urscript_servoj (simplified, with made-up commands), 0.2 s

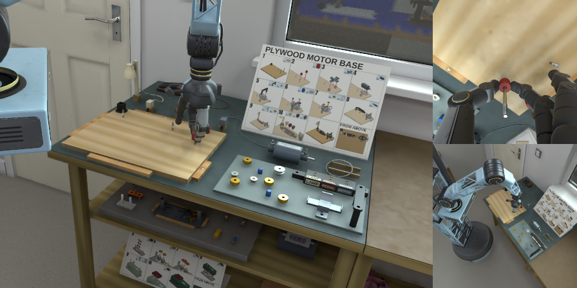R joints -5 50 28 116 -50 26 -18, 564 272 49, -1 2 -100, 1 100 2, 17, tips 0 -21 175, 30 95 176, 0 19 177, -30 94 176. Torso joints 599. Base. Camera 206 -774 615, 33 81 -48, 94 -33 8
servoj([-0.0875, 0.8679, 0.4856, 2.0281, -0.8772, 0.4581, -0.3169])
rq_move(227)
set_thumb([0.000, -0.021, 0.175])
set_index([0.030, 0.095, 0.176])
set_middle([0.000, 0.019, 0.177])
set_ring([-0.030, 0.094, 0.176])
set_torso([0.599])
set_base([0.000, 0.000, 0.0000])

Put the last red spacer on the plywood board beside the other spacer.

servoj([-0.1121, 0.8869, 0.4529, 2.0258, -0.8993, 0.4270, -0.2943])
rq_move(251)
set_thumb([0.000, -0.011, 0.172])
set_index([0.030, 0.095, 0.177])
set_middle([0.000, 0.003, 0.171])
set_base([0.000, 0.000, -0.0005])
